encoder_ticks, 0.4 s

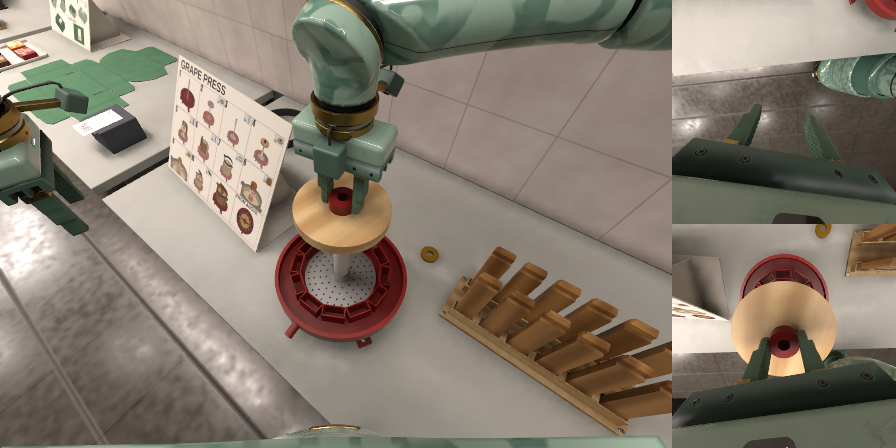R joints 114 14 -104 100 -101 94 -98, 408 -14 1125, 0 0 -100, -48 -88 0, 37. L joints 97 73 -87 112 132 -116 19, 406 371 1109, 0 -1 -100, -85 -52 1, 61. Torso joints 404. Base. Head -1 52. Camera 120 -1 1434, 62 -1 -79, -1 -100 0
3343,2211,870,3190,900,3120,935,37,3153,2879,1055,3323,3550,728,2268,61,404,0,0,2048,2039,2639

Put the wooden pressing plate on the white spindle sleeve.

3331,2210,864,3192,891,3108,944,27,3153,2879,1055,3322,3550,728,2267,61,404,0,0,2048,2039,2639
